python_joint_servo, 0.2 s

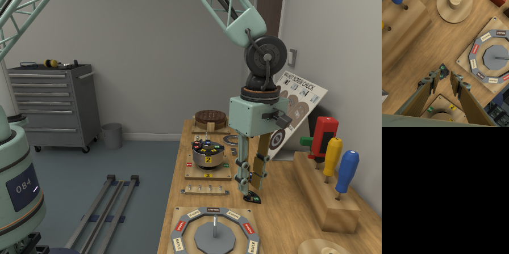R joints 6 46 93 0 41 53, 869 -89 43, 0 -1 -100, -86 -52 0, 36. Torso joints 153. Camera 731 -645 432, -4 93 -38, 100 5 0
arm.servo_j([0.104, 0.806, 1.620, -0.008, 0.714, 0.928])
arm.gripper.move(0.036)
torso.move(0.153)

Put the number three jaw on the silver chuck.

arm.servo_j([0.104, 0.820, 1.623, -0.008, 0.696, 0.928])
arm.gripper.move(0.024)
